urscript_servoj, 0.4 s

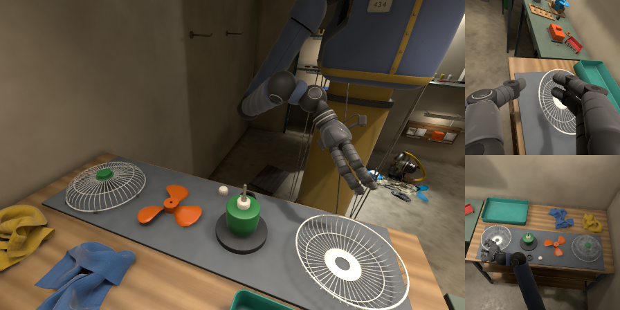R joints 7 27 -19 128 -67 -37 120, 600 0 157, 42 67 -61, 90 -24 36, 49, tips 0 -43 177, 15 29 178, -15 29 178. Torso joints 862. Base. Camera 1147 -139 490, -79 -34 -51, -41 91 4
servoj([0.1297, 0.4665, -0.3392, 2.2282, -1.1729, -0.6518, 2.0877])
rq_move(174)
set_thumb([0.000, -0.043, 0.177])
set_index([0.015, 0.029, 0.178])
set_middle([-0.015, 0.029, 0.178])
set_torso([0.862])
set_base([0.000, 0.000, 0.0000])

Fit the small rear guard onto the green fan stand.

servoj([0.1453, 0.4674, -0.3859, 2.1848, -1.1757, -0.7039, 1.9672])
rq_move(215)
set_thumb([0.000, -0.023, 0.177])
set_index([0.015, 0.021, 0.178])
set_middle([-0.015, 0.021, 0.178])
